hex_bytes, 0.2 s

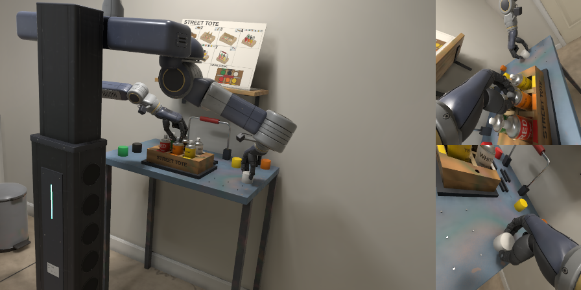R 168 425 1242, 0 100 0, -26 0 97, 43, tips 15 17 124, 24 75 125, 6 75 126, -10 40 66, -22 39 60. L -135 328 1319, 26 95 20, -97 26 2, 12, tips 16 -36 123, 26 -62 126, 6 -64 126, -10 -43 56, -22 -42 51. Base. Camera 460, 3 25 97, 99 -11 0

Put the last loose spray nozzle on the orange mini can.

800800800800800800BBF8018278008007D680080C7D38008008008008008008007F47EB7C1800800800BC57FF84F80E7E67D480A7FF7D47FE80180F8367FB80E825800800800
